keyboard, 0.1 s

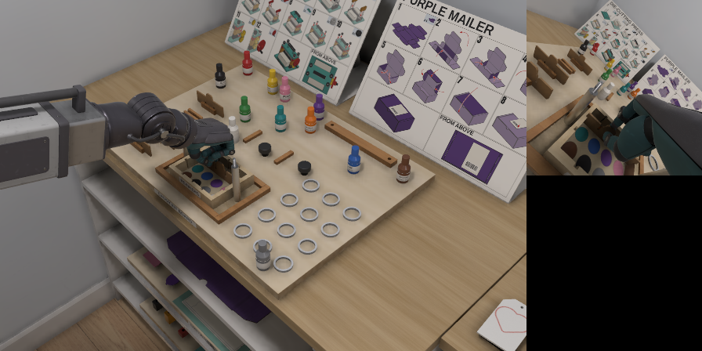R -125 804 946, 10 99 6, 67 -11 73, 0, tips 22 43 120, 21 58 122, 5 29 74, -9 31 82, -18 33 72. Base. Camera 868, -2 67 75, 100 3 0

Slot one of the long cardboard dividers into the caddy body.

-
